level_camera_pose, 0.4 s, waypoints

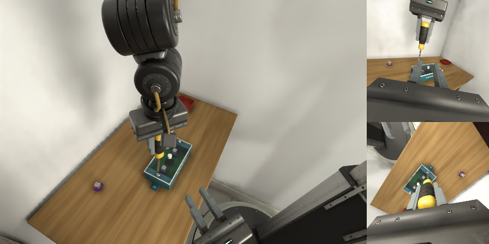R -23 386 273, 0 100 0, -88 0 -47, 29. L 72 432 169, -49 0 87, 87 0 49, 28. Camera 1326, 7 73 68, 100 -10 0
R494596318500600500412500453029 L518608292451500587587500549028

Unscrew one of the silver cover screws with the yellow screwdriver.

R494596318500600499411500546000
